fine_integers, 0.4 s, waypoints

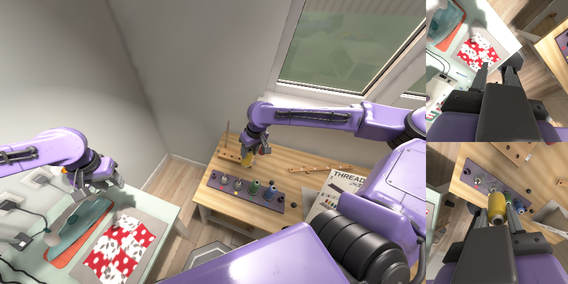R 421 -282 291, 0 0 -100, 7 -100 0, 41. L 419 230 330, 0 0 -100, -9 -100 0, 40. Base. Camera 124 -23 782, 62 -21 -76, -31 -95 0
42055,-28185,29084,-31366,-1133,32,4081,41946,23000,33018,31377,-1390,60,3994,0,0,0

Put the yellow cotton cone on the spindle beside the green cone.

42007,-28377,29071,-31351,-1132,17,3597,41993,22777,33005,31393,-1391,56,3994,-1,0,286
